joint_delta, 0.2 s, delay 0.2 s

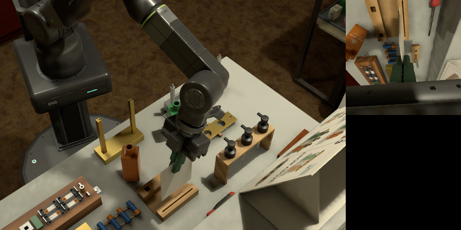R joints -27 47 71 -21 66 -71, 633 138 185, 10 -31 -94, 96 30 0, 1. Torso joints 483. Camera 1202 -127 1128, -58 27 -77, 41 91 0

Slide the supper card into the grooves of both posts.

R488377600505528507499
